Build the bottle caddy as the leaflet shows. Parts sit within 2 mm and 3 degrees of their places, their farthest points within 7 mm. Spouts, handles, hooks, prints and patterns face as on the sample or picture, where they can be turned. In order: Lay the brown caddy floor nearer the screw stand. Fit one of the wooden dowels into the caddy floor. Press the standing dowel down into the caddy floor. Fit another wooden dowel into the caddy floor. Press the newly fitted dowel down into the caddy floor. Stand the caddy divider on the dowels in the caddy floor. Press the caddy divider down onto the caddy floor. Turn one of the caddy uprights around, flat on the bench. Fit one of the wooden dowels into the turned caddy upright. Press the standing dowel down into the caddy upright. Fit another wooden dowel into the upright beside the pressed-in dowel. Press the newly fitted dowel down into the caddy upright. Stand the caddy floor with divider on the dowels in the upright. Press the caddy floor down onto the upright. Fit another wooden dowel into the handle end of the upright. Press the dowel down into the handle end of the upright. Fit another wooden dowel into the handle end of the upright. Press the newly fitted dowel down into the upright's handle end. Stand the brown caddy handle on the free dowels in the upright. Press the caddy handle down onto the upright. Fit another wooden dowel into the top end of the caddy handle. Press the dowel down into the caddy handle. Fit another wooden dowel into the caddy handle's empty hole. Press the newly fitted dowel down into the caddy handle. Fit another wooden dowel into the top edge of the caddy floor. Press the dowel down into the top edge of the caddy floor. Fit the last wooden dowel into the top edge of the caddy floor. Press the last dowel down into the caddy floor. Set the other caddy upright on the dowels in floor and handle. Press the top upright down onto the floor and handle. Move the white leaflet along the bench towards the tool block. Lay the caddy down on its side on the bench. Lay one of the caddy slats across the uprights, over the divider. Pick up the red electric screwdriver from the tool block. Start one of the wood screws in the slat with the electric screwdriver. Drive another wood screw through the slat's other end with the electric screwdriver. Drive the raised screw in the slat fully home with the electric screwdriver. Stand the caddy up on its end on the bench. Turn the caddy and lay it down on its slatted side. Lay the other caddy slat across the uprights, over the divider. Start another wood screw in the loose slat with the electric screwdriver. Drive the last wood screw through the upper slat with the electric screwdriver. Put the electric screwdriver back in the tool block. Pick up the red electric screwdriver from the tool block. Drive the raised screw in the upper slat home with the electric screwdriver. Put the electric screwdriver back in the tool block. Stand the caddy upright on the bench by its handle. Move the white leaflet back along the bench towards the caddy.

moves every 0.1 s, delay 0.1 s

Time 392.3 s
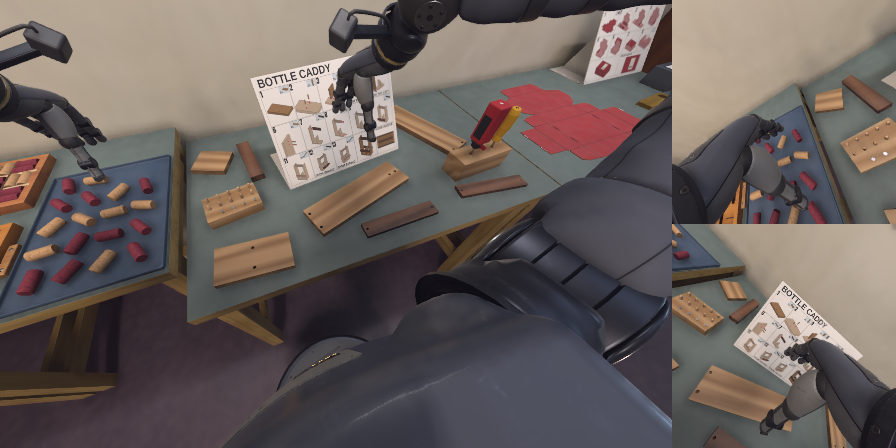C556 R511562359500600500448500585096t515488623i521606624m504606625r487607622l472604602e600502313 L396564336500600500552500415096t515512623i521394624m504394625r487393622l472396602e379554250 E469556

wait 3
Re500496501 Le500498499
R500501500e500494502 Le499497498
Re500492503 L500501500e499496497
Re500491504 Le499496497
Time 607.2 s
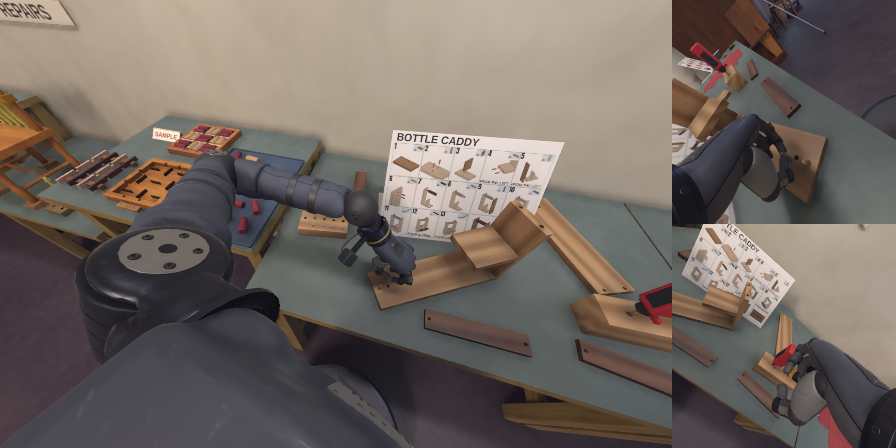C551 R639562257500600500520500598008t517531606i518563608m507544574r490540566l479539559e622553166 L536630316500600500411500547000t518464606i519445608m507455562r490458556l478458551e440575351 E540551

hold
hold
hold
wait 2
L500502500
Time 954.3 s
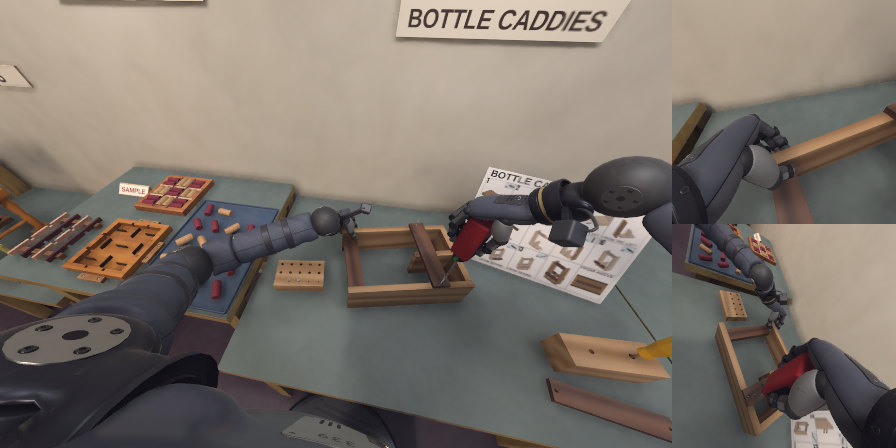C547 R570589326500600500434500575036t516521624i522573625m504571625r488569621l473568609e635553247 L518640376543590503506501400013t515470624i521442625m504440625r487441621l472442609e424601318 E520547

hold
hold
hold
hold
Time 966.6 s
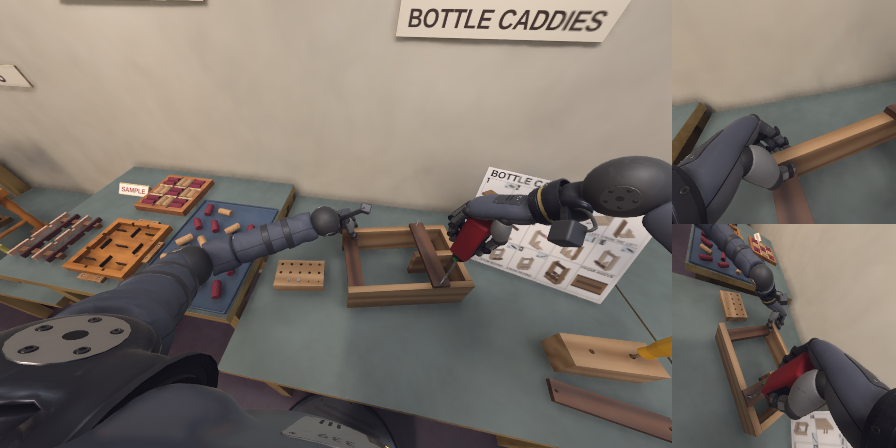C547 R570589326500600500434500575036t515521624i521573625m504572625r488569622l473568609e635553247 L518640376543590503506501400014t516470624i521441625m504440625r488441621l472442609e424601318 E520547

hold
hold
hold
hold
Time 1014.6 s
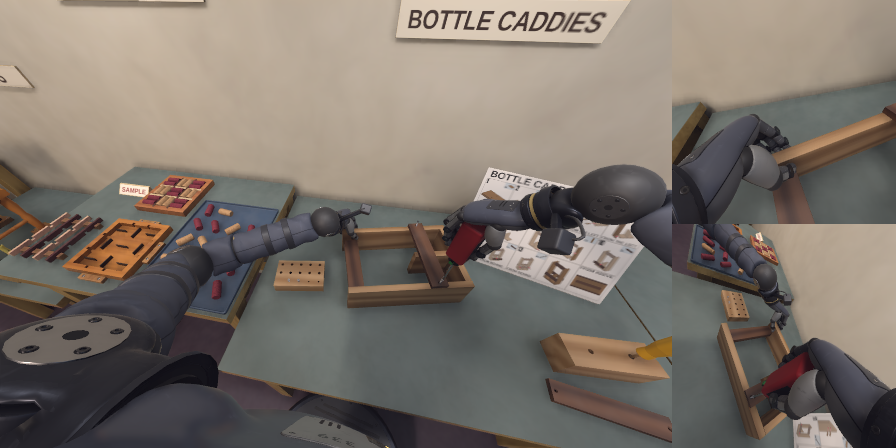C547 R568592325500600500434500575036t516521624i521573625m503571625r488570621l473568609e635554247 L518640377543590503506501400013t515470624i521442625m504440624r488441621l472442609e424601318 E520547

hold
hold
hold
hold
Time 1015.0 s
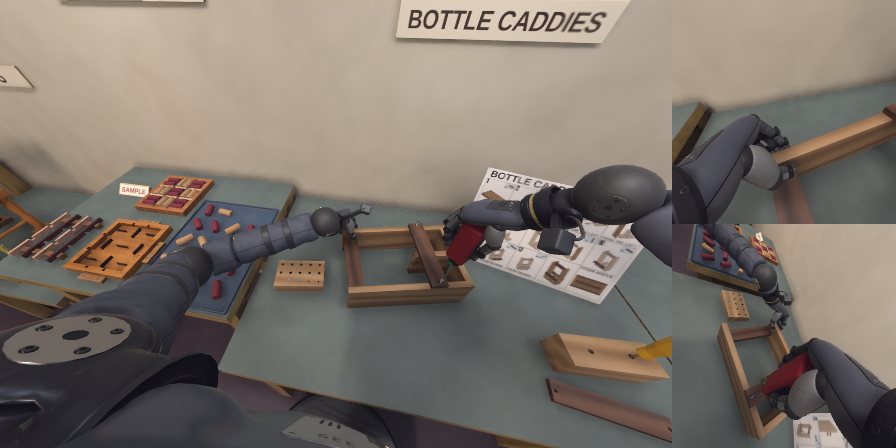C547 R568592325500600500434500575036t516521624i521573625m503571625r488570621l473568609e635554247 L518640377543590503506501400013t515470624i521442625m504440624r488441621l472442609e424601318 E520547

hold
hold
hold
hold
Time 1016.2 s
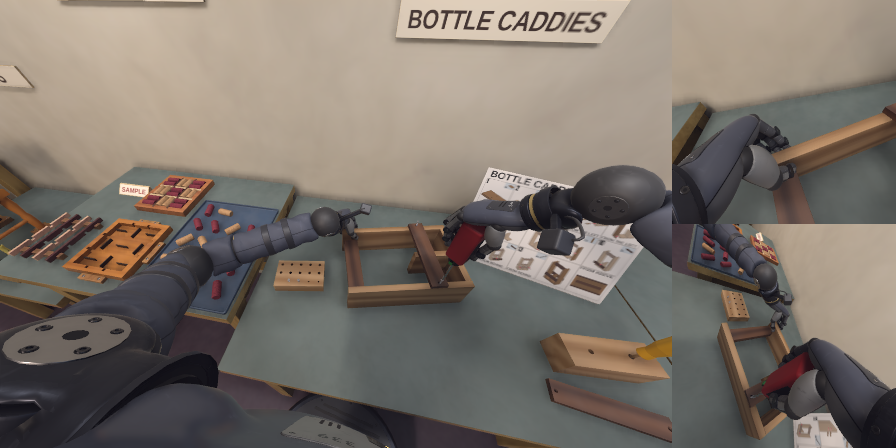C547 R568592325500600500434500575036t516521624i521573625m503571625r488570621l473568609e635554247 L518640377543590503506501400013t515470624i521442625m504440624r488441621l472442609e424601318 E520547

hold
hold
hold
hold
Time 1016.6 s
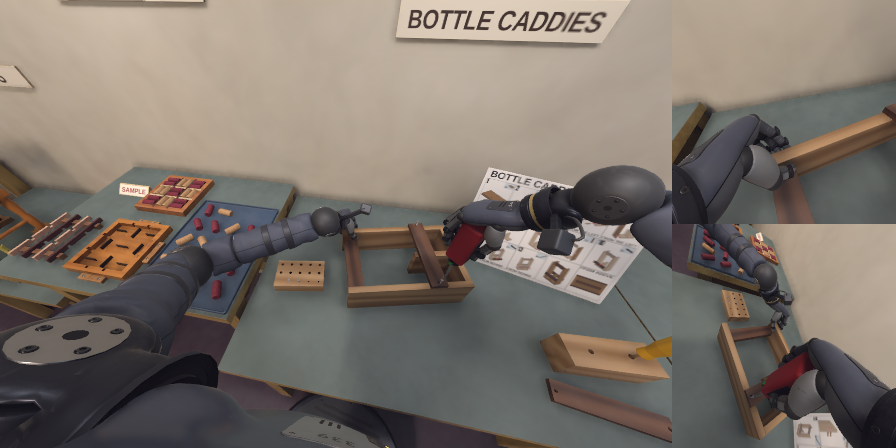C547 R568592325500600500434500575036t516521624i521573625m503571625r488570621l473568609e635554247 L518640377543590503506501400013t515470624i521442625m504440624r488441621l472442609e424601318 E520547

hold
hold
hold
hold
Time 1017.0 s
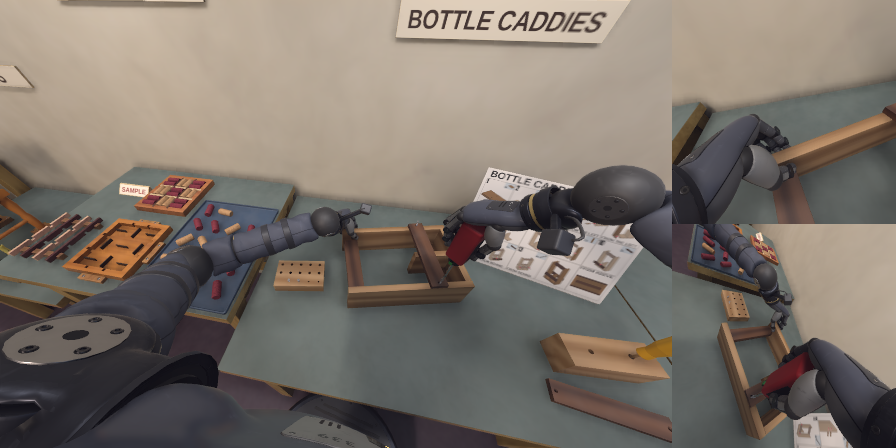C547 R568592325500600500434500575036t516521624i521573625m503571625r488570621l473568609e635554247 L518640377543590503506501400013t515470624i521442625m504440624r488441621l472442609e424601318 E520547

hold
hold
hold
Lm500502500l502502499
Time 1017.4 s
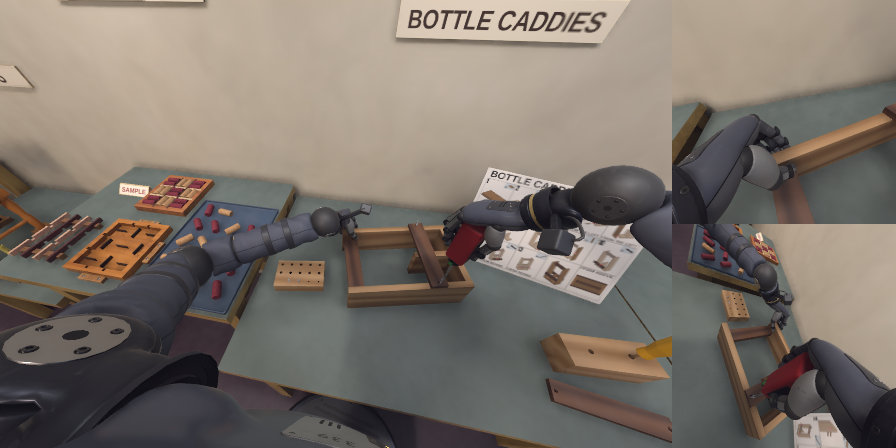C547 R568592325500600500434500575036t516521624i521573625m503571625r488570621l473568609e635554247 L518640377543590503506501400013t515470624i521442625m504440624r488441621l472442609e424601318 E520547

hold
hold
hold
Ll501501500
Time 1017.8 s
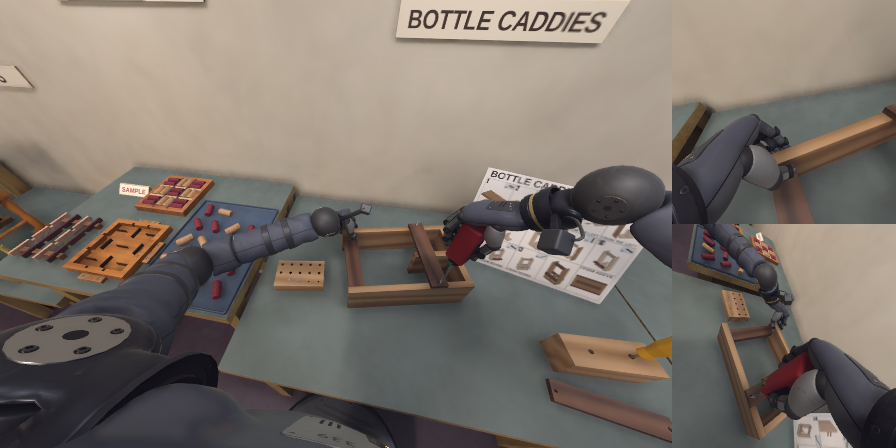C547 R568592325500600500434500575036t516521624i521573625m503571625r488570621l473568609e635554247 L518640377543590503506501400013t516470624i521442625m504441625r488441621l473442609e424601318 E520547

hold
hold
hold
hold
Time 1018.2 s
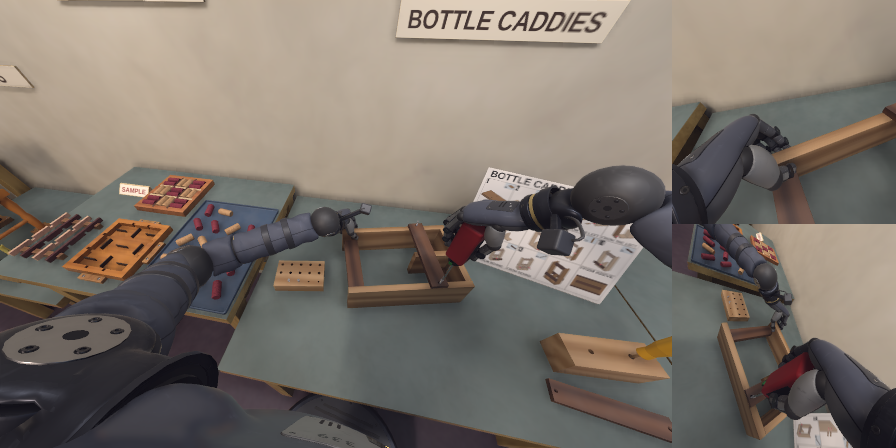C547 R568592325500600500434500575036t516521624i521573625m503571625r488570621l473568609e635554247 L518640377543590503506501400013t516470624i521442625m504440625r488441621l473442609e424601318 E520547

R500506500
R500509500
R501511500
R502514500
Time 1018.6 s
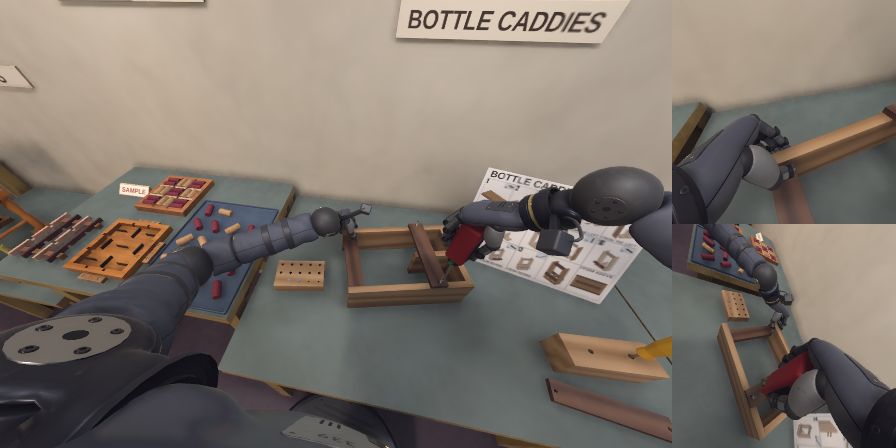C547 R568592325500600500434500575036t516521624i521573625m503571624r488570621l473568609e635554247 L518640377543590503506501400013t516470624i521442625m504440625r488441621l473442609e424601319 E520547

R502516500t503536487m501490498r500496499
R502517500
R503518500
R503519500
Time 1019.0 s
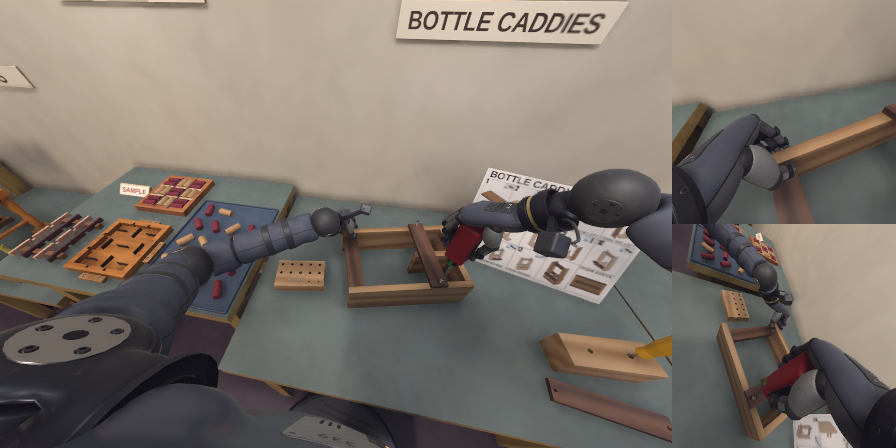C547 R568593325500600501434499575036t513521624i522572625m504572625r488571621l473568609e635555248 L518640377543590503506501400013t516469624i522441625m504440625r488441621l473442609e425601319 E520547

Ri499480495r500496499
R503519500
hold
R504519500r500496499
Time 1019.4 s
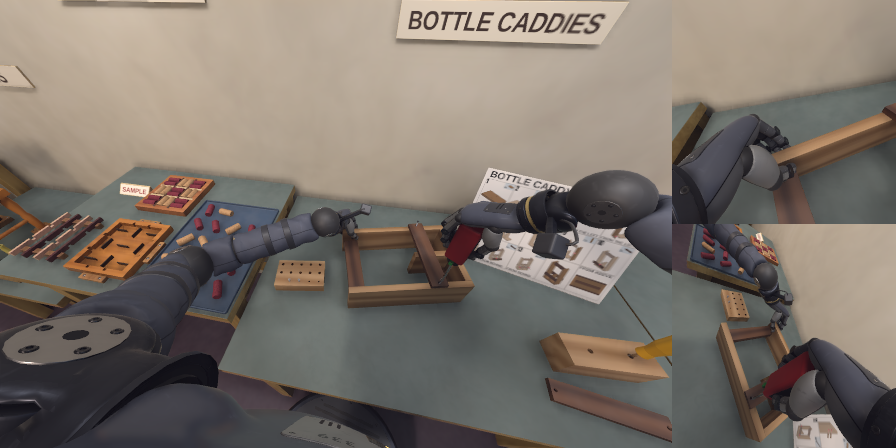C547 R568593326500600501433499575036t510521623i522572625m504572625r488573621l473568609e635555248 L518640377543590503506501400013t516469624i522441625m504440625r488441621l473442609e425601319 E520547

R504519500
R504519500
R504519501
R504520501
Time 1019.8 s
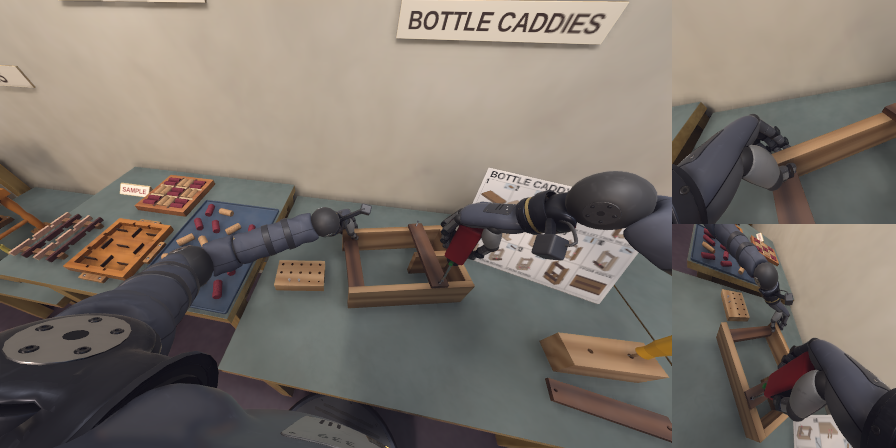C547 R568594326500600501433499575036t509522623i522571625m505573625r488575621l473568609e635555248 L518640377543590503506501400013t516469624i522441625m504440625r488441621l473442609e425601319 E520547

Rt509536488r500496499
hold
hold
R504519500
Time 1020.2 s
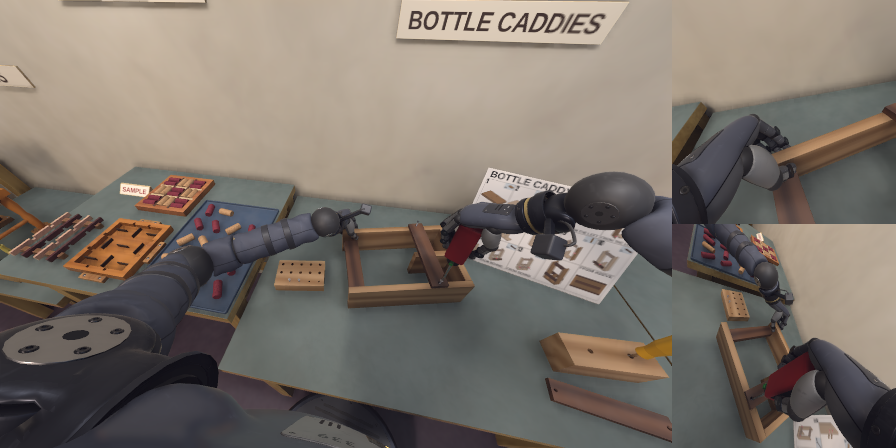C547 R568594326500600501433499574035t506522623i522571625m505573625r488576621l473568609e635555248 L518640377543590503506501400013t516470624i522441625m504440625r488441621l473442609e425601319 E520547

R504519500r500496500
R504519500 Lm500503499l500501499
R504519500
R504520500
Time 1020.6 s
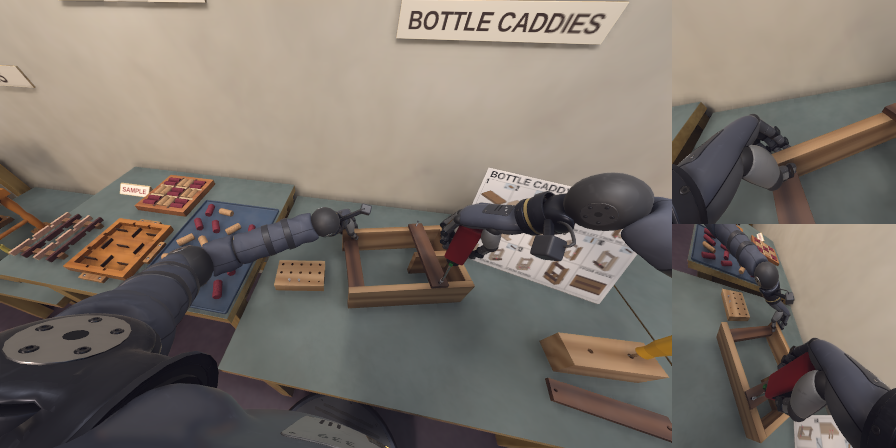C547 R568594326500600501433499574035t505522623i522570625m505573625r488577621l473568609e635556248 L518640377543590503506501400013t516470624i522441625m504440625r488441621l472442609e425601319 E520547

hold
hold
hold
R504519500
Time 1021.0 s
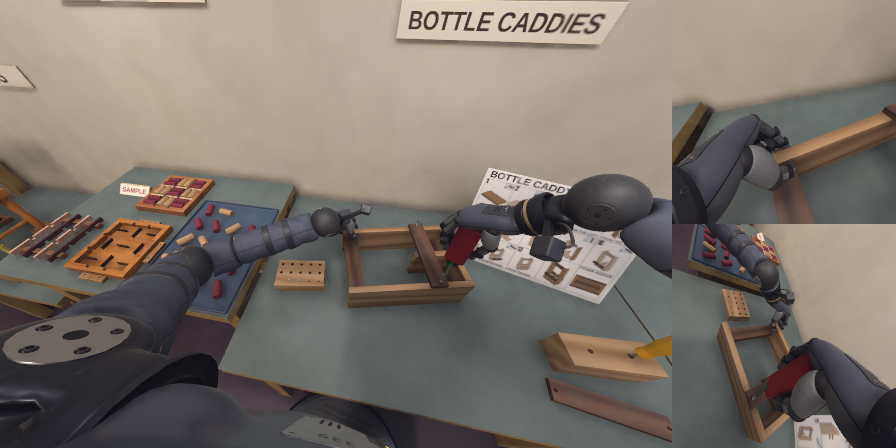C547 R568595326500600501433499574035t505522623i522570625m505573625r488577622l473568609e635556248 L518640377543590503506501400013t516470624i522441625m504441625r488441621l472442609e425601319 E520547

R504519500
R504520500
hold
hold
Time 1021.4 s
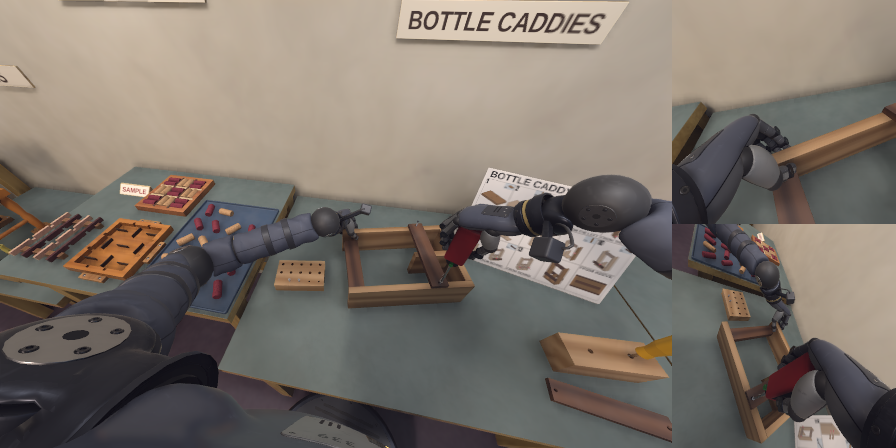C547 R568595326500600501433499574035t504522622i522570625m505573625r488577622l473568609e635556248 L518640377543590503506501400013t516470624i522441625m504441625r488441621l472442609e425601319 E520547

hold
R504520501
hold
hold
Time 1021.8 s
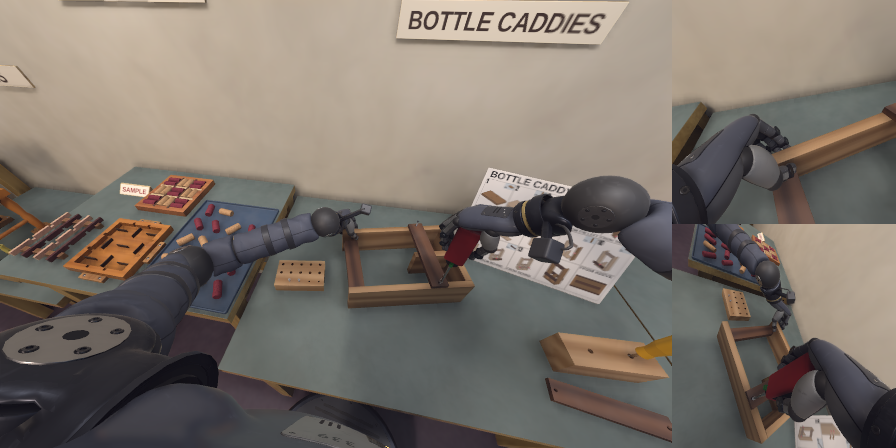C547 R568595326500600501433499574035t504522622i522570625m505573625r488577622l473568609e635556248 L518640377543590503506501400013t516470624i522441625m504441625r488441621l472442609e425601319 E520547

R504520500
hold
hold
hold
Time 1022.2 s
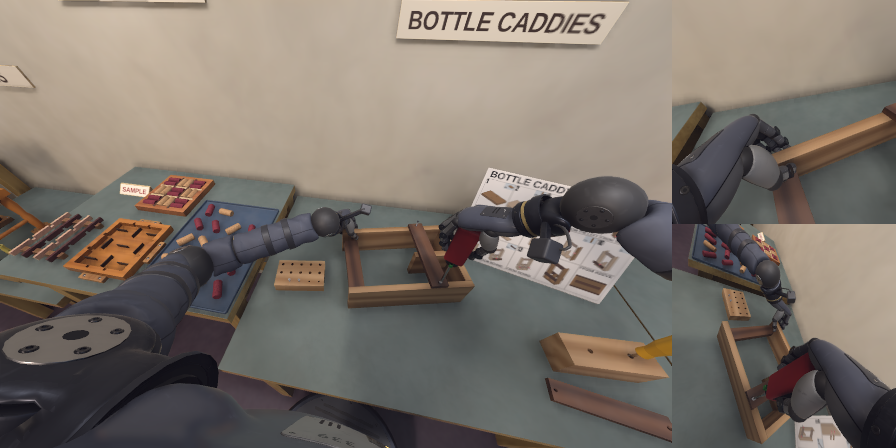C547 R567596326501600501433499574035t503522622i522569625m505573625r488577622l473568609e635556248 L518640377543590503506501400013t516470624i522441625m504441625r488441621l472442609e425601319 E520547

R505520500
hold
R504520500
hold
